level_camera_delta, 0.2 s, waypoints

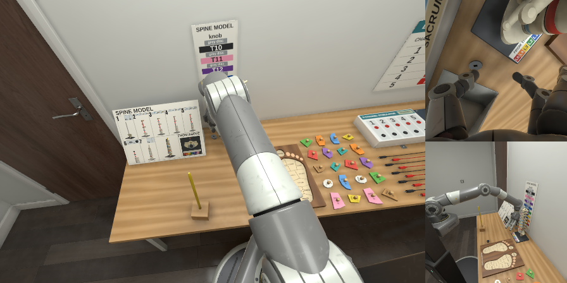R -31 782 692, 8 99 -11, 60 -14 -79, 72, tips 0 -49 176, 30 125 157, 0 46 178, -30 123 159. Base. Camera 858, -6 77 63, 100 8 0

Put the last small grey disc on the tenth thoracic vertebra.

R501520501500498500500t500500500i500499501m500500500r500502498 B500500500
